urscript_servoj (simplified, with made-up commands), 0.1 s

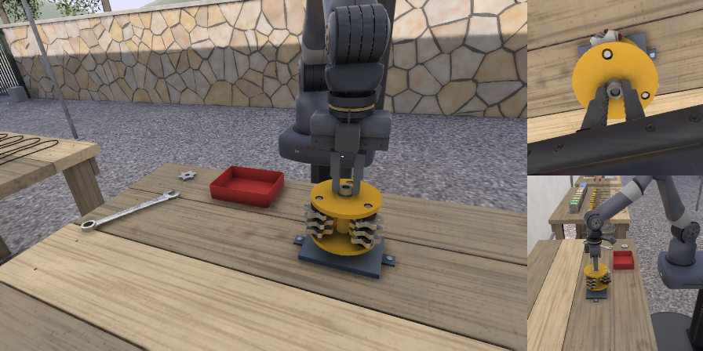R joints -20 38 82 0 60 -165, 508 165 963, 0 0 -100, -9 100 0, 22. Torso joints 519. Base. Camera 947 231 1210, -80 -39 -46, -41 91 -7
servoj([-0.3511, 0.6618, 1.4318, 0.0002, 1.0470, -2.8805])
rq_move(205)
set_torso([0.519])
set_base([0.000, 0.000, 0.0000])

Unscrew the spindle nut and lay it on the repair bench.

servoj([-0.3510, 0.6630, 1.4305, -0.0003, 1.0482, -2.5878])
rq_move(178)
set_base([0.000, 0.000, 0.0001])
